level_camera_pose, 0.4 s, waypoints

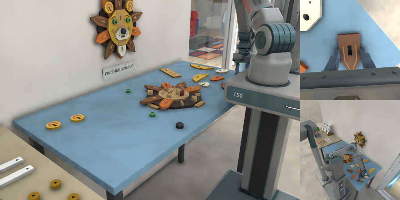R 530 467 1474, 1 100 0, 99 -1 12, 45. Base. Camera 1302, 0 39 92, 100 1 0
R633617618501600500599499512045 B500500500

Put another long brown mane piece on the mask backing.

R632612618501600500599499512035
